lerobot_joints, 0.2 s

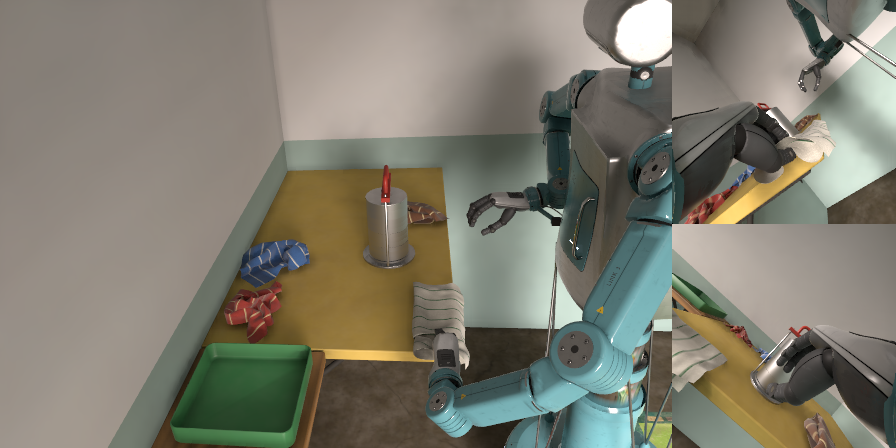R joints 11 71 -86 135 -75 -73 113, 301 -232 120, 66 10 -74, 74 11 67, 29, tips 15 25 124, 21 69 125, 4 69 125. L joints 36 35 -66 54 -20 69 50, 402 129 13, 6 -76 -65, -5 65 -76, 0, tips 16 -42 122, 21 -57 124, 4 -56 125. Torso joints 346. Base. Camera 447 1077 865, 15 -86 -48, -99 -13 -8
{"right_j1.pos": 11.1, "right_j2.pos": 70.6, "right_j3.pos": -86.1, "right_j4.pos": 135.0, "right_j5.pos": -75.3, "right_j6.pos": -72.7, "right_j7.pos": 112.9, "right_grip.pos": 30, "right_thumb_x.pos": 15.2, "right_thumb_y.pos": 24.6, "right_thumb_z.pos": 124.0, "right_index_x.pos": 21.0, "right_index_y.pos": 69.0, "right_index_z.pos": 124.9, "right_middle_x.pos": 4.2, "right_middle_y.pos": 68.6, "right_middle_z.pos": 124.9, "left_j1.pos": 35.5, "left_j2.pos": 35.3, "left_j3.pos": -66.0, "left_j4.pos": 54.3, "left_j5.pos": -20.0, "left_j6.pos": 68.6, "left_j7.pos": 49.8, "left_grip.pos": 0, "left_thumb_x.pos": 16.4, "left_thumb_y.pos": -41.6, "left_thumb_z.pos": 122.2, "left_index_x.pos": 20.8, "left_index_y.pos": -56.7, "left_index_z.pos": 124.4, "left_middle_x.pos": 3.7, "left_middle_y.pos": -56.0, "left_middle_z.pos": 124.5, "t1.pos": 346.4, "forward.pos": 0.0, "left.pos": 0.0, "turn_left.pos": 0.0}

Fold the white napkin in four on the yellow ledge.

{"right_j1.pos": 11.1, "right_j2.pos": 70.6, "right_j3.pos": -86.1, "right_j4.pos": 134.9, "right_j5.pos": -75.3, "right_j6.pos": -72.7, "right_j7.pos": 113.0, "right_grip.pos": 31, "right_thumb_x.pos": 15.4, "right_thumb_y.pos": 24.3, "right_thumb_z.pos": 124.0, "right_index_x.pos": 21.0, "right_index_y.pos": 69.1, "right_index_z.pos": 124.8, "right_middle_x.pos": 4.2, "right_middle_y.pos": 68.6, "right_middle_z.pos": 124.9, "left_j1.pos": 35.8, "left_j2.pos": 37.9, "left_j3.pos": -66.5, "left_j4.pos": 60.6, "left_j5.pos": -20.9, "left_j6.pos": 64.0, "left_j7.pos": 52.0, "left_grip.pos": 0, "left_thumb_x.pos": 16.4, "left_thumb_y.pos": -46.6, "left_thumb_z.pos": 120.2, "left_index_x.pos": 20.8, "left_index_y.pos": -50.7, "left_index_z.pos": 122.4, "left_middle_x.pos": 4.7, "left_middle_y.pos": -54.0, "left_middle_z.pos": 123.5, "t1.pos": 346.4, "forward.pos": 0.0, "left.pos": -0.1, "turn_left.pos": 0.0}
